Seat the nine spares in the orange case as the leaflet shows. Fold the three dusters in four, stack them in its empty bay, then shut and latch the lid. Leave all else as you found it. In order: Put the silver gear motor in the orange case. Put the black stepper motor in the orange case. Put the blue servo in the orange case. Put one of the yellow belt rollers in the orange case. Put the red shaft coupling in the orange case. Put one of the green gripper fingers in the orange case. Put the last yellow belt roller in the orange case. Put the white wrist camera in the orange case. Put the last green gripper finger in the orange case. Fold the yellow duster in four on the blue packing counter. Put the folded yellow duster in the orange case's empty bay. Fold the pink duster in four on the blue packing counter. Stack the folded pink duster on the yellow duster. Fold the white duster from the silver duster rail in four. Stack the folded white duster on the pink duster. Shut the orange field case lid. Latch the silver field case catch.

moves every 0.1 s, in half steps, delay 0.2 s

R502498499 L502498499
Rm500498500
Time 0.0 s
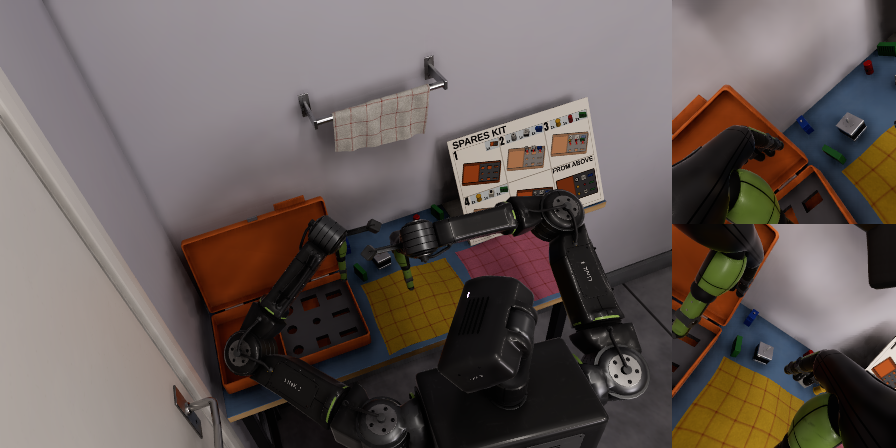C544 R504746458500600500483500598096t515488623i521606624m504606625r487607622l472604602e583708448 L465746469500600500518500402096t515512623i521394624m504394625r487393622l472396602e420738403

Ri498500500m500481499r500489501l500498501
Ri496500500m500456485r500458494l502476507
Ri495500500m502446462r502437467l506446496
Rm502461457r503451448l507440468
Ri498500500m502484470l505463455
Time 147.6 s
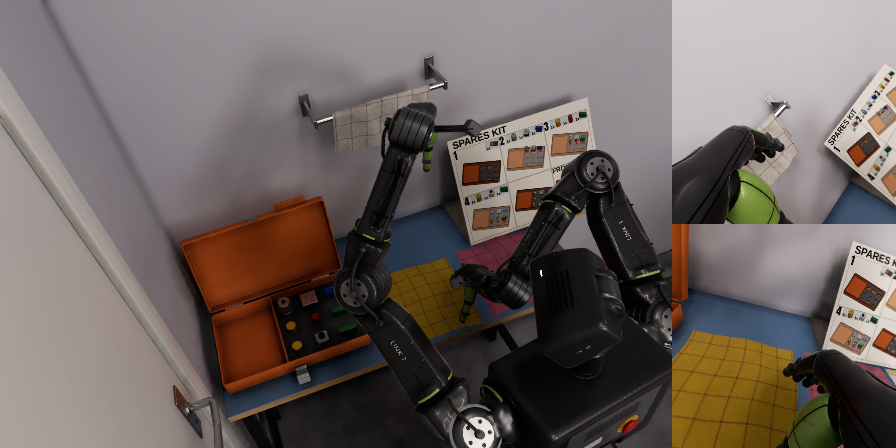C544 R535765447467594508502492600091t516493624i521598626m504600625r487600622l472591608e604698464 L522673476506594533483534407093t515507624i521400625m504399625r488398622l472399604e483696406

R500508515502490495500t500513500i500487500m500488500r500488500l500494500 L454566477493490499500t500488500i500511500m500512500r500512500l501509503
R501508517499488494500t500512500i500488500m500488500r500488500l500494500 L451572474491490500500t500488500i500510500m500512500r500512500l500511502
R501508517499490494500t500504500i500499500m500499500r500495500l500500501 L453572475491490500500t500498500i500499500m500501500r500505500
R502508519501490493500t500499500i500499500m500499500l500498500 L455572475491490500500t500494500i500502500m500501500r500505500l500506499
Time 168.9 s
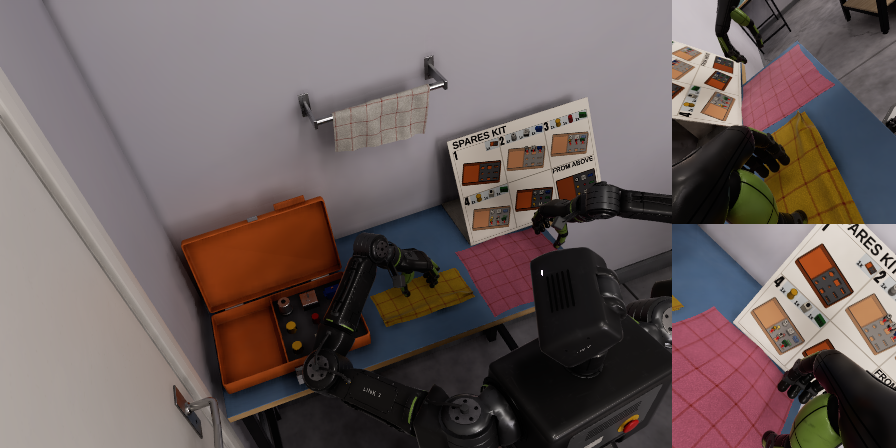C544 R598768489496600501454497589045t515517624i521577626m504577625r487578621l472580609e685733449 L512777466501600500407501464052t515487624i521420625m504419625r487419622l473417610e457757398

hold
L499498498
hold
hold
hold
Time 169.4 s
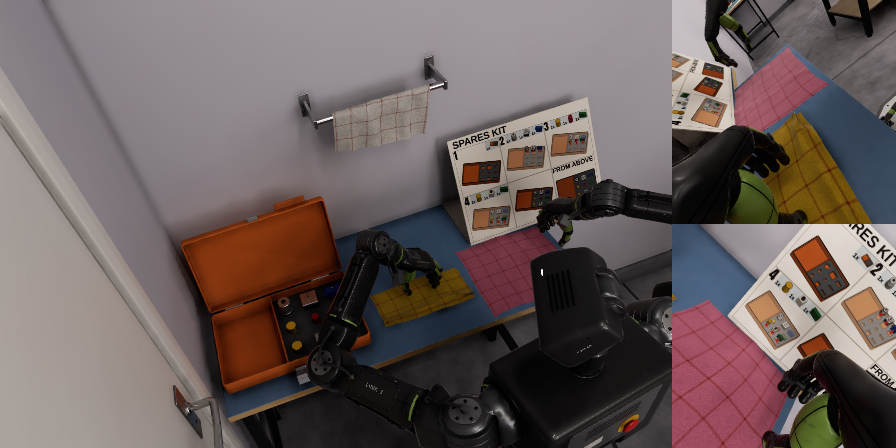C544 R602769491496600500454498589045t515517624i521577626m504577625r487578621l472580609e687735446 L513779467499600499404499472052t515487624i521420625m504419625r487419622l473417610e459757401

R496496497 L498498496
R494496496 L496498495
hold
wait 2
L502504499
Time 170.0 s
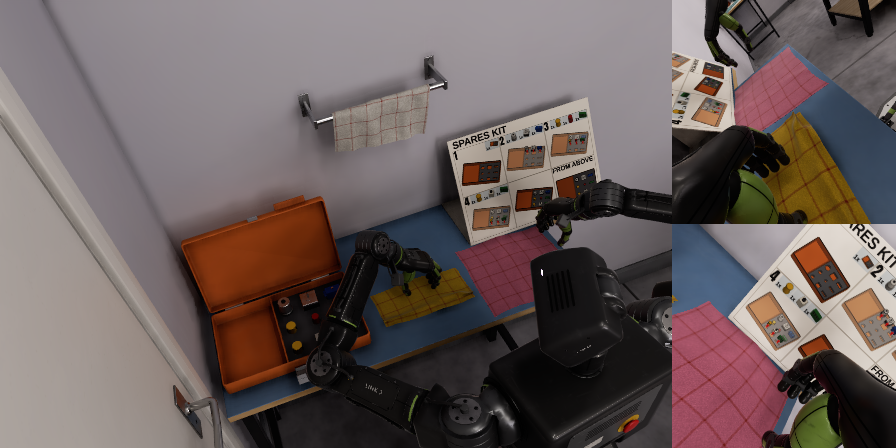C544 R601769491497600501454498589045t515517624i521577626m504577625r487578621l472580609e687735447 L513779467499600500404499471052t515487624i521420625m504419625r487419622l473417610e459757401

L502510499
R499496498 L504518498
L504522500
L504520500
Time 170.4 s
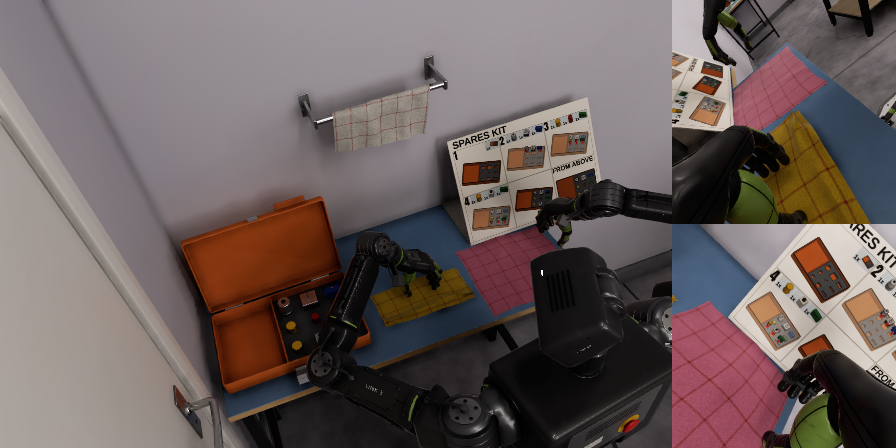C544 R601769490497600500454498589045t515517624i521577626m504577625r487578621l472580609e687735447 L513780467499600500404499471052t515487624i521420625m504419625r487419622l473417610e459758401

L504514498
hold
hold
L499498498
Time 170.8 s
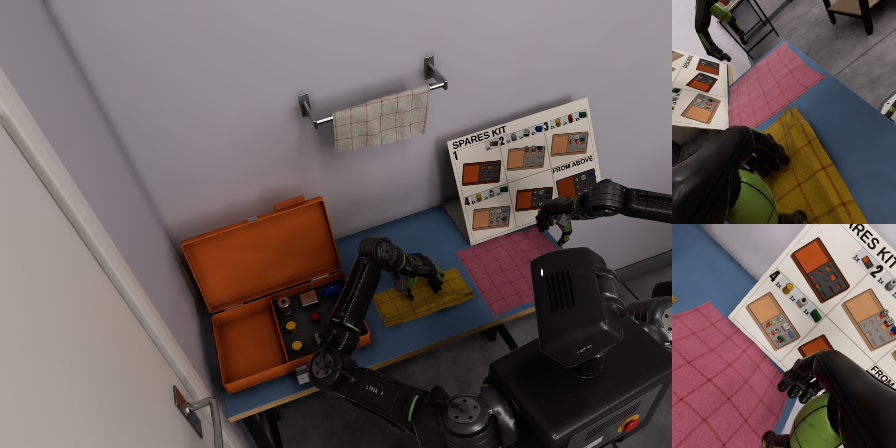C544 R601769491497600500454498589045t515517624i521577626m504577625r487578621l472580609e687735447 L514785467499600499404499471052t515487624i521420625m504419625r487419622l473417610e459760401

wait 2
L499500498
L499502498
L499504498
L499504498
hold
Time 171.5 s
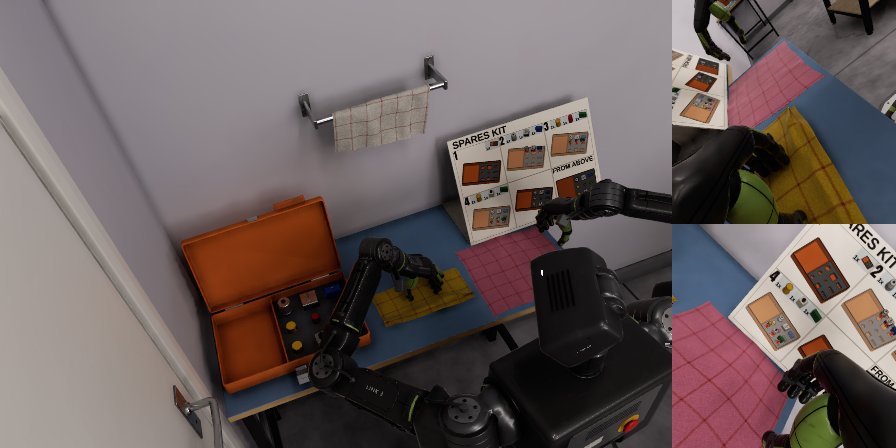C544 R601769491497600501454498589045t515517624i521577626m504577625r487578621l472580609e687735447 L514785467499600500404499471052t515487624i521420625m504419625r487419622l473417610e459761401

hold
hold
L498502496
L498504496
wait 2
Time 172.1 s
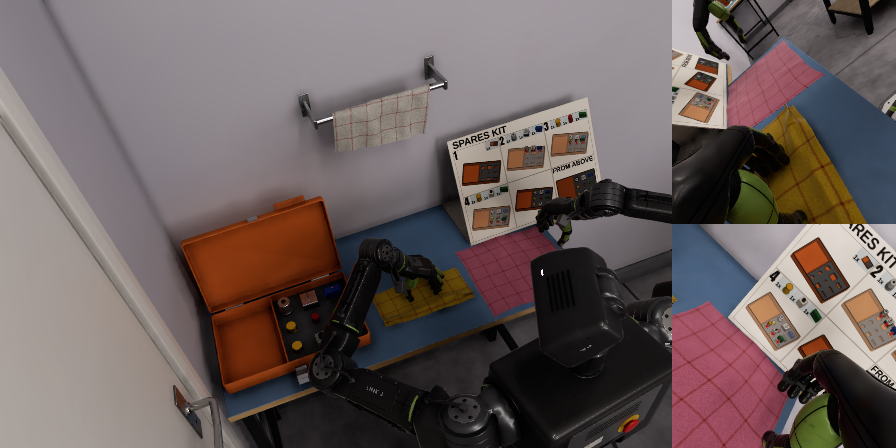C544 R601769491497600501454498589045t515517624i521577626m504577625r487578621l472580609e687735447 L514786467500600500404500471052t515487624i521420625m504419625r487419622l473417610e459761400

Lt500494500i500505500m500504500r500505500l500503500
hold
Lm500504500r500505500l500503500
L499504498t500496500i500505500m500504500r500505500l500503500
Lt500496500m500504500r500505500
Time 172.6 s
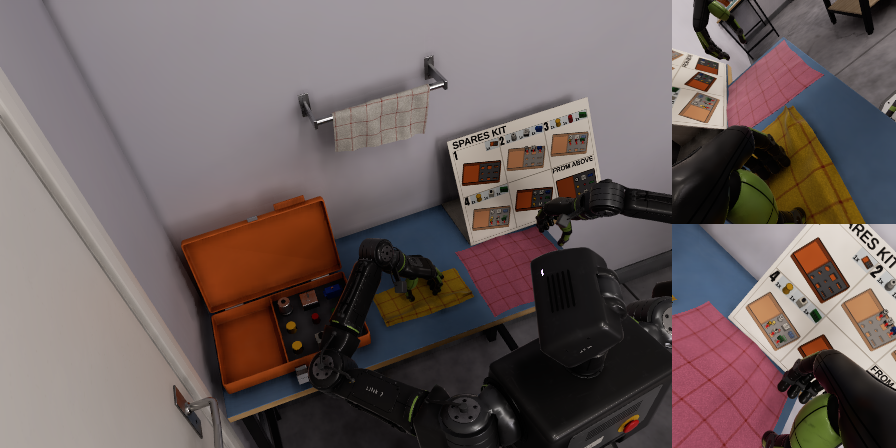C544 R601769490496600501454498589045t515517624i521577626m504577625r487578621l472580609e687735447 L514786467500600500404500471047t515484624i521423625m504422625r487423622l473419610e459761400

Lt500496500i500504500m500504500r500505500l500503500
Lt500496500i500504500m500504500r500505500l500503500
Lt500496500i500504500m500504500r500505500l500503500
Lt500495500i500504500m500504500r500505500l500503500
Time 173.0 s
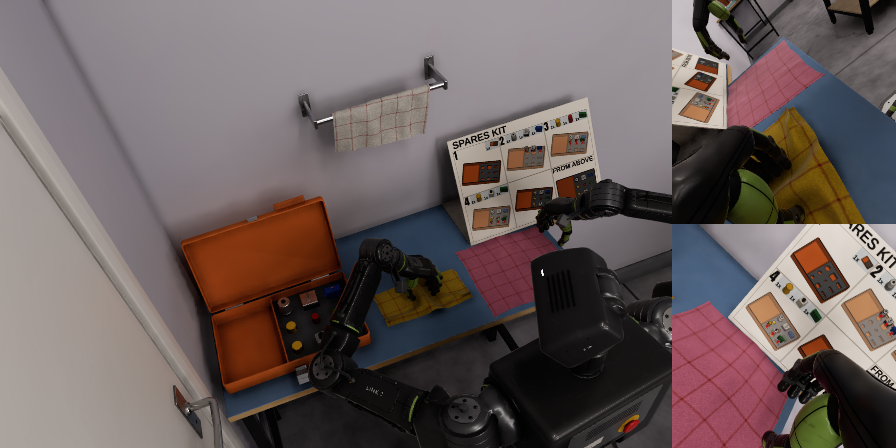C544 R601769490496600501454498589045t515517624i521577626m504577625r487578621l472580609e687735447 L514786467499600500404499471039t515481624i521427625m504427625r487430622l473423610e459761400

Lt500501500i500504500m500504501r500505500l500503500
Li500504500m500504501r500506500l500504500
Li500504500m500505500r500506500l500504500
Li500505500m500505500r500506500l500505500
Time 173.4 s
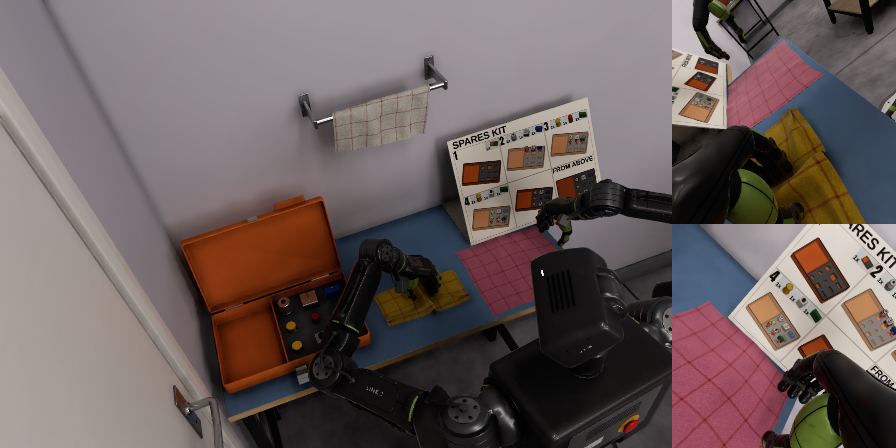C544 R601769490496600501454498589045t515517624i521577626m504577625r487578621l472580609e687735447 L514786467499600500404499471032t515479624i521432625m504432625r487436622l473427610e459761400

Lm500505500r500506500l500505500
Li500505500m500505500r500506500l500506500
Li500505500m500505500r500506500l500506500
Li500505500m500505500r500506500l500506500
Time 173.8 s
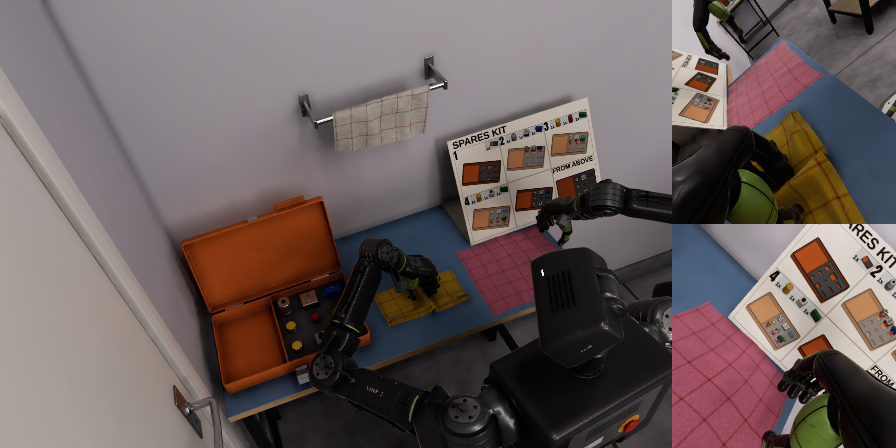C544 R601769490496600501454498589045t515517624i521577626m504577625r487578621l472580609e687735447 L514786467500600500404500471028t515480624i521436625m504438625r487443622l472433610e459761400

Li500505500m500505500r500506499l500506500
Li500505500m500505500l500506500
Li500505500m500505500l500506499
Li500505500m500505500r500501500l500506499
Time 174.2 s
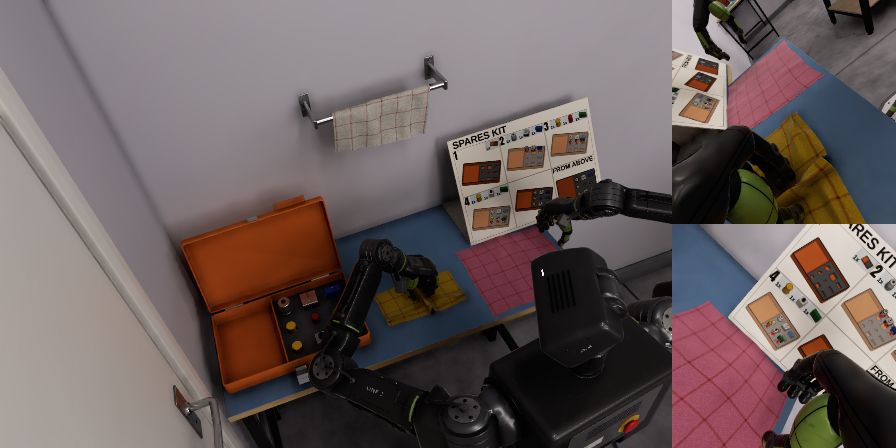C544 R601769490496600501454498589045t515517624i521577626m504577625r487578621l472580609e687735447 L514786467500600500404500471021t515480624i521443625m504445625r487452622l472441610e459761400

Li500505500m500505500l500506500
Li500505499m500505500l501505500
Lt500496500i500504499m500501500l501503500
Lt501489499m500501499
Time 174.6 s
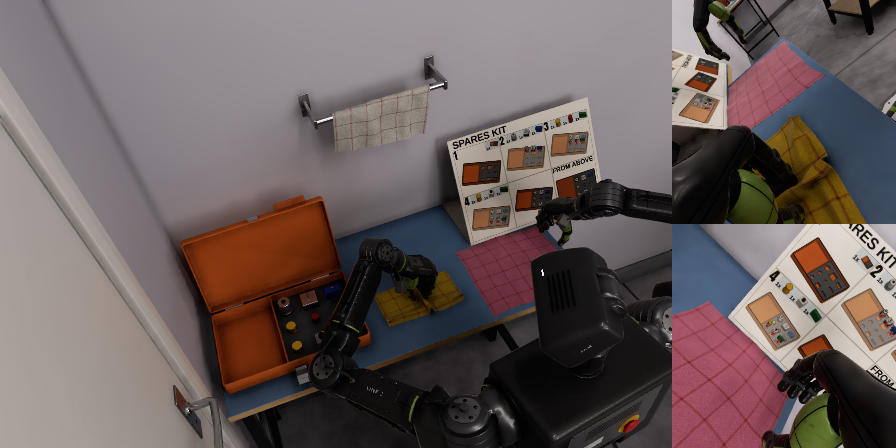C544 R601769490496600501454498589045t515517624i521577626m504577625r487578621l472580609e687735447 L514786467500600500404500471016t515481624i521449626m504451625r487453621l472449609e459761400

Lt501484498i499503499m501501499
Lt501484497i499505498m501503499
hold
Lm500503500
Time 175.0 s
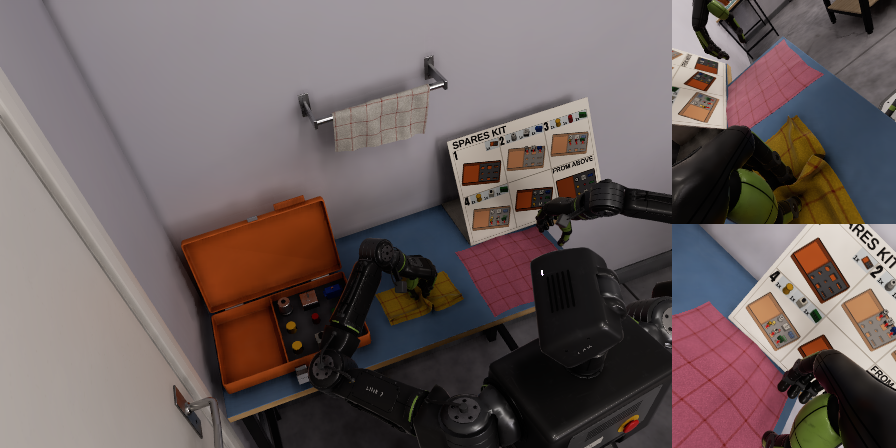C544 R601769490497600501454498589045t515517624i521577626m504577625r487578621l472580609e687735447 L514786467499600500404499471002t515470623i521453624m504453624r487453621l473451609e459761400

Li500504499
Lt501492498
Li499505498
Lt501491498i499505498
Lt501485496i499508497m500503498
L499502498t502480494i499510496m500504498
L499500498t502479493i499510495
Lt502479493
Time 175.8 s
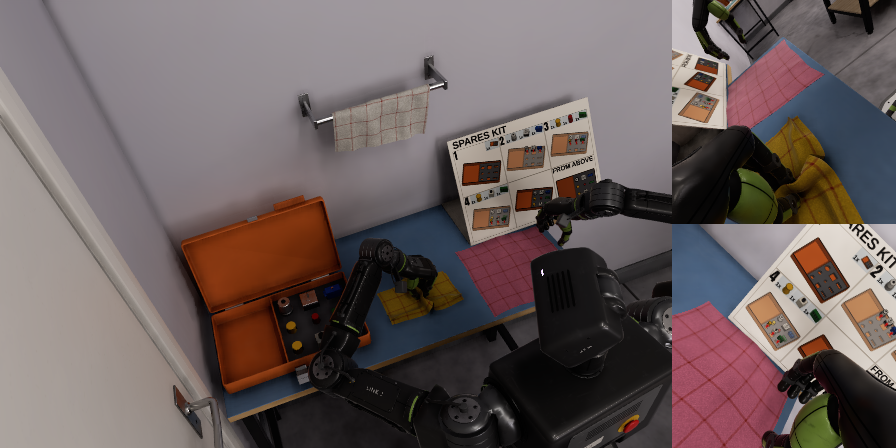C544 R601769490496600501454498589045t515517624i521577626m504577625r487578621l472580609e687735447 L514786467499600500404499471000t515469624i521454624m504455625r487453621l473451609e459761400

Lt502479493
Li495508496m501505497
hold
Li496510496
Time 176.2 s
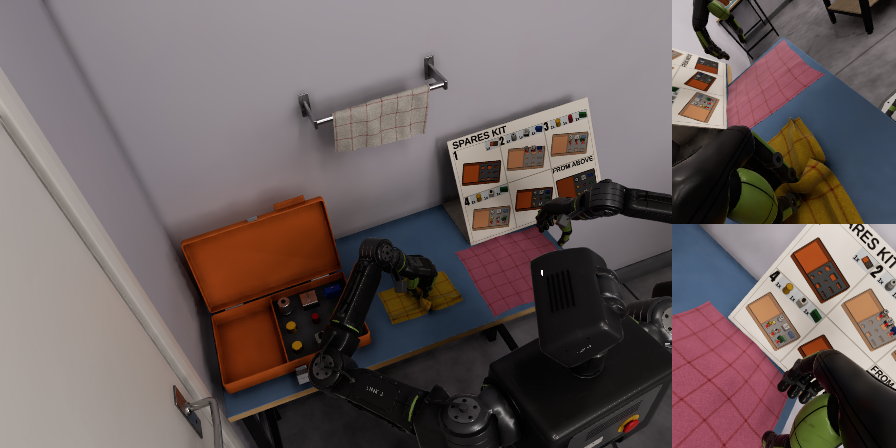C544 R601769491497600501454498589045t515517624i521577626m504577625r487578621l472580609e687735447 L514786467499600500404499471000t516468624i525455624m503455625r487453621l473451609e459761400

Li498511495
L499500498
L499494498t501479493i495509496
L499488498
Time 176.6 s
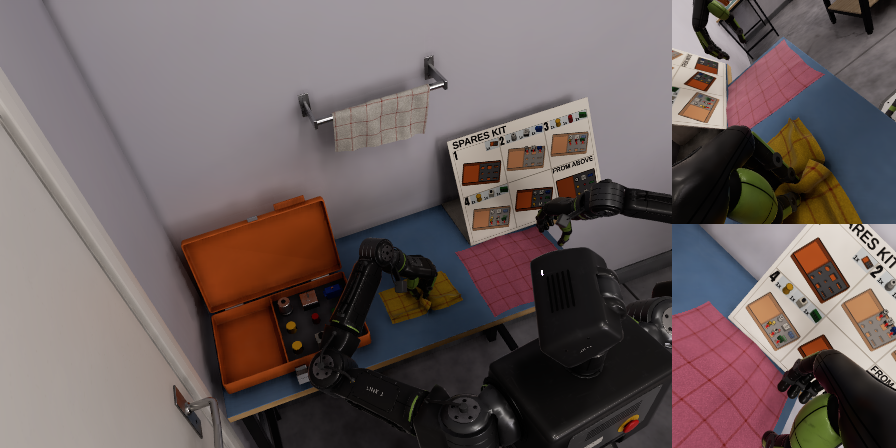C544 R601769490497600501454498589045t515517624i521577626m504577625r487578621l472580609e687735447 L514786467499600500404499471000t516467624i524454624m503455625r487453621l473451609e459761401

L499478498e497482504
L499470498
L499468498i496510495
L500468500
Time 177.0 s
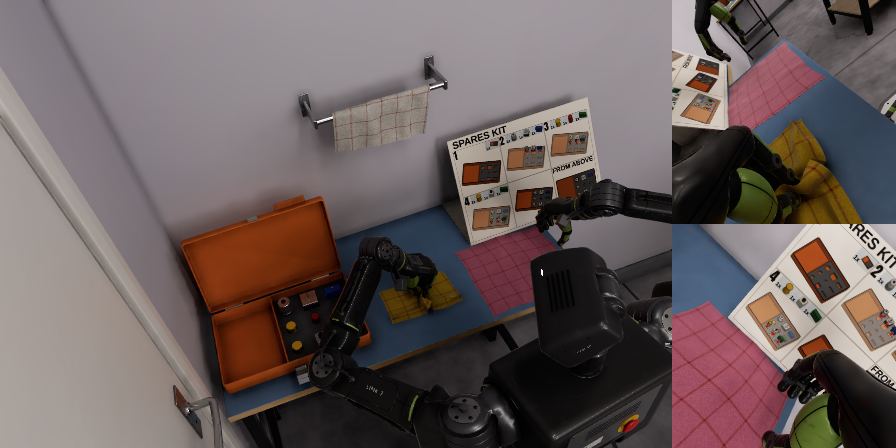C544 R601769491497600500454498589045t515517624i521577626m504577625r487578621l472580609e687735447 L514784467499600499404499472000t515467624i523454624m503455625r487453621l473451609e459759401

L500468500i498512495
L500466500
L499462498
L499456498
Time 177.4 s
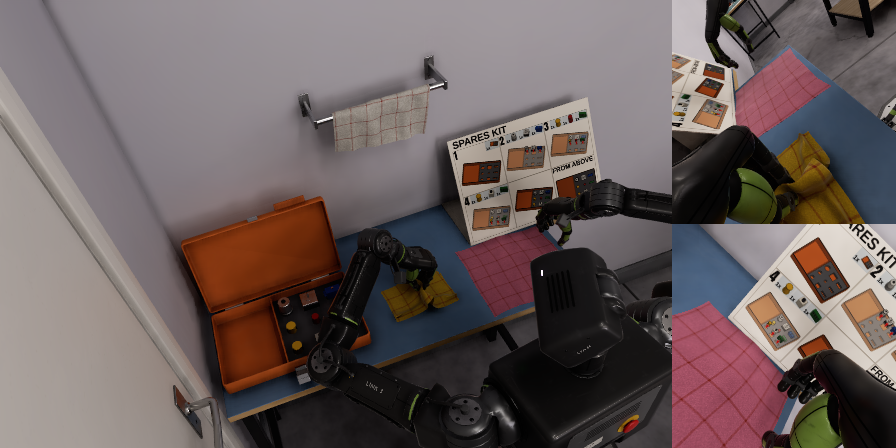C544 R601769491497600501454498589045t515517624i521577626m504577625r487578621l472580609e687735447 L514778467499600500404499472000t514466624i517452625m503455625r487453621l473451609e459756402

L499450498
L499450498
L499448498
L499448498
